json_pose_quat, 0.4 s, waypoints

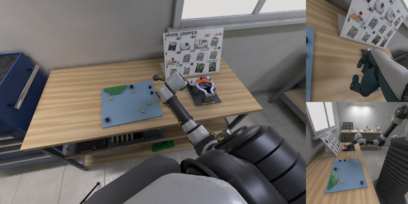R 444 -436 876, 0 -5 -100, 59 -81 4, 10, tips 17 29 106, 18 65 108, 7 43 74, -10 41 65, -22 40 58. Base. Head -31 53. Camera 59 -43 1494, 51 -31 -80, -52 -85 0
{"arm": {"position": [0.444, -0.436, 0.876], "rotation": [0.023, 0.951, 0.309, -0.008], "gripper": 0.010, "thumb": [0.017, 0.029, 0.106], "index": [0.018, 0.065, 0.108], "middle": [0.007, 0.043, 0.074], "ring": [-0.010, 0.041, 0.065], "little": [-0.022, 0.040, 0.058]}, "base": [0.000, 0.000, 0.000], "head": [-0.548, 0.922]}

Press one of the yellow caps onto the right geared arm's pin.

{"arm": {"position": [0.472, -0.341, 0.852], "rotation": [0.018, 0.848, 0.529, 0.008], "gripper": 0.011, "ring": [-0.010, 0.040, 0.066], "little": [-0.021, 0.039, 0.060]}, "head": [-0.547, 0.922]}
